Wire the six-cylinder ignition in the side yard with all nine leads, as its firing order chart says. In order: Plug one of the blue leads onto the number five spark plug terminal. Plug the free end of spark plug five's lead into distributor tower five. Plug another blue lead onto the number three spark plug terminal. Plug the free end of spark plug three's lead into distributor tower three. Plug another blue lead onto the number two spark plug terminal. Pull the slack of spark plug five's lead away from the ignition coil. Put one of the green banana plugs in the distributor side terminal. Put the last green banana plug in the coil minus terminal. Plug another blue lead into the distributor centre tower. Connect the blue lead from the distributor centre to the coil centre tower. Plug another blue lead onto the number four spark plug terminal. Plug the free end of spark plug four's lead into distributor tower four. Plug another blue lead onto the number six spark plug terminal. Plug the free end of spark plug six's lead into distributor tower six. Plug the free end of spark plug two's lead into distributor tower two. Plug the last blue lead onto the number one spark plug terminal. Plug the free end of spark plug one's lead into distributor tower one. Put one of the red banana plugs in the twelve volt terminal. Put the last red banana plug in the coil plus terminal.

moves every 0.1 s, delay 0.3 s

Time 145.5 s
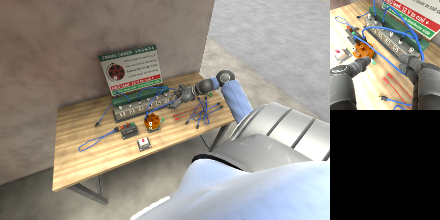C551 R513675412435572524534499594076t500451677i515548678m485551680e622660312 E462550

Rm500500499
hold
hold
R504496495500502500500m500501499e508496495
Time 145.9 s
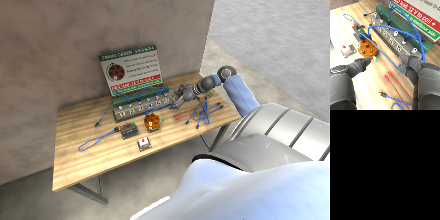C551 R514674411435573520529500596075t500451676i515548678m485549679e624657313 E462550

R508492492500504500500e517490491
R513489489500505500500e525484487
R517487487500507500500e531478483
R519487487500508500500m500499500e533476480
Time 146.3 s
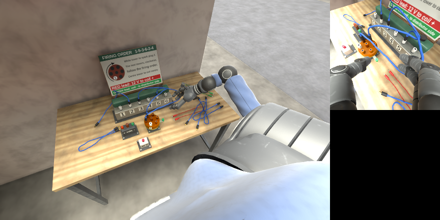C551 R516673410435573522532500595074t500451676i515548678m485547678e628655311 E462550

R520487487501509500500m500499500e532476479
R520488488501509500500e530476477
R519489489500509500500e527477478
R515491491500507501500e521481481
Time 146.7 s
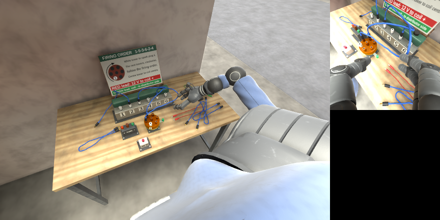C551 R525667405439573531545500589075t500451676i515548678m485548678e642644304 E462550

R511493493500505501500e514488484
R506495496e507494490
hold
hold
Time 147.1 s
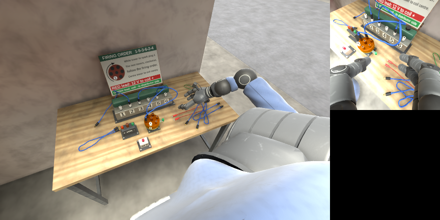C551 R531664402442573536553501585075t500451676i515548678m485548678e651636297 E462550

hold
hold
R499499499
R498499499
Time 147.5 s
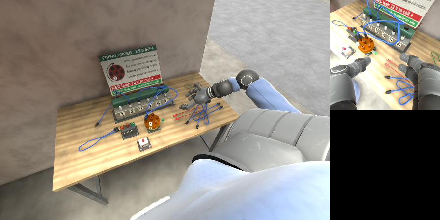C551 R531664402442573536553501585075t500451676i515548678m485548678e652635296 E462550

hold
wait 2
R500499501500501505500t500507492i500492489m500492490
R500500504500503510500t500511487i500488484m500488485
R500501507499504516500t500511488i500493492m500493493
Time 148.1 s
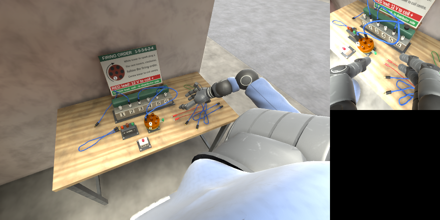C551 R531664402442573536553501585075t500451676i515548678m485548678e651635296 E462550

R500501510499504520500t500509497i500497501m500496500
R499502511498503522500t500498501i500498496m500498495
R497503511498503523500t500498498
R495504513498503523500t500498495i500498493
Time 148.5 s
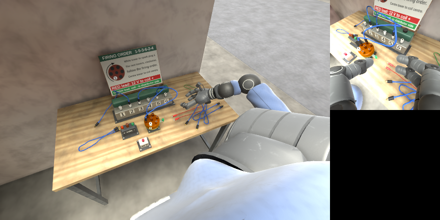C551 R531665405431562538556512582054t500462665i515538666m485538667e645647284 E462550

R493503513497503522500t500503495i500501500m500501500
R490503514497502521500t500508499i500494498m500494498
R486504514497501520500t500499501i500500499m500500499
R482503515497500517500t500500501i500499499m500498499
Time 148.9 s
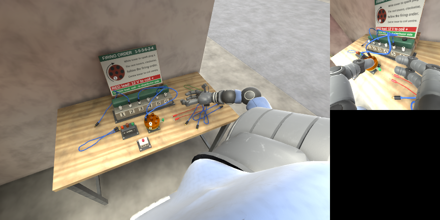C551 R529666411415536539551534579051t500462662i515535662m485535661e632661275 E462550

R479503514498500513500t500497498i500503500m500503500
R481502510499500507500t500499498m500502501
R485501506500501503500
R492499502i500501500
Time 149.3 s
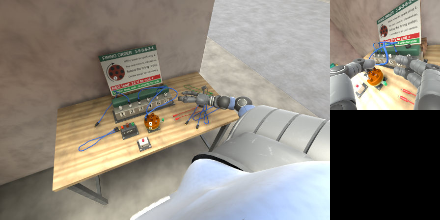C551 R521667419408511538538551577047t500464662i515534661m485534661e619671278 E462550

R497498499500500500500
hold
hold
R497499500t500504498i500496498m500496498
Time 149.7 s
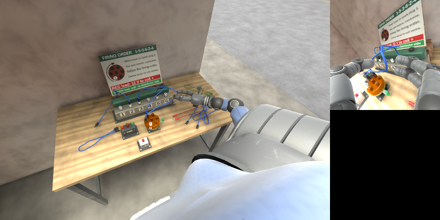C551 R517668421408509538537553577050t500463660i515535662m485535662e615673279 E462550

R493499501t500505498
Ri500496499m500496499
Ri500495500m500495500
Rt500507500i500495500m500495500
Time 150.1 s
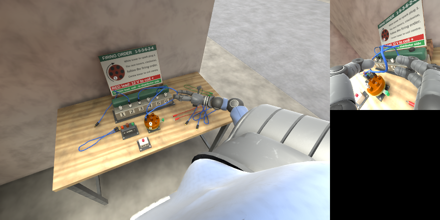C551 R516668421408509538537553577047t500465659i515534661m485534661e614673280 E462550

Rt500506500i500495500m500495500
Ri500495500m500495500
Ri500495500m500495500
Rt500502500i500495500m500495500
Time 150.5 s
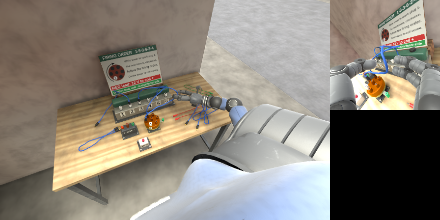C551 R516668421408509538537553576033t500472658i515528660m485528660e614673280 E462550

Rt500502500i500495500m500495500
Rt500503500i500495500m500495500
Rt500503500i500495500m500495500
Rt500504500i500495500m500495500
